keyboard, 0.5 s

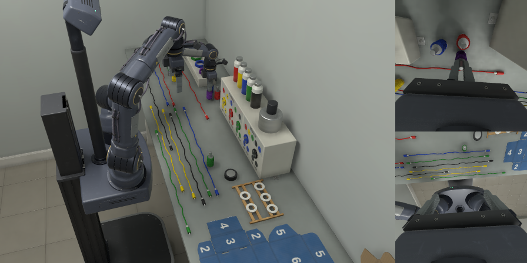R -86 830 1283, 0 100 0, 29 0 -96, 110. L 68 1216 1810, 1 100 0, 28 0 -96, 10. Base. Camera 1301, 0 65 76, 100 0 0

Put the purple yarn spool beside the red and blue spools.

L> f9 z16
